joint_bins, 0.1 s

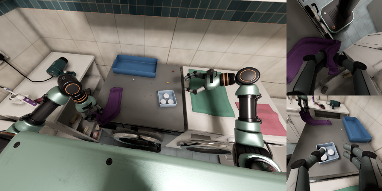R joints 19 27 103 84 -92 21, 517 -171 1034, 17 83 -53, 98 -8 19, 46, tips 0 -32 145, 12 30 147, -12 30 147. L joints -10 51 133 65 -109 2, 299 304 926, -15 -13 -98, -81 59 4, 0, tips 0 6 142, 12 -7 144, -12 -8 145. Torso joints 735. Base. Head 9 57. Camera 121 11 1482, 53 8 -84, 15 -99 0

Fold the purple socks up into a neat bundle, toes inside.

128 128 128 128 128 128 93 128 128 128 128 128 128 128 128 128 135 123 127 128 128 136 0 128 128 128 128 128 128 128 128 128 128 128 128 128 128 128
